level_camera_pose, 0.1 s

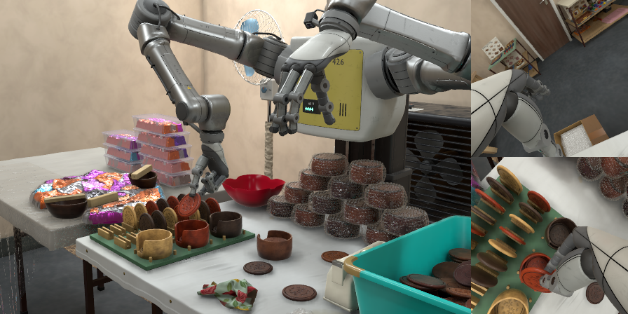R -106 416 1466, -48 77 -41, 58 63 51, 0, tips 17 41 134, 17 59 136, 7 48 68, -11 47 60. L 110 135 907, 0 100 0, 70 0 71, 104, tips 9 10 133, 25 -112 135, 6 -113 135, -11 -113 131. Base. Camera 560, 0 21 98, 100 0 0
R473604616452577459558563551000t500500500i500500500m500500500r500500500 L527534477500600500570500571104t500500500i500500500m500500500r500500500 B500500500

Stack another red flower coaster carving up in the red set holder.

R475606616451577458558564550000t501515495i503486494r500499500
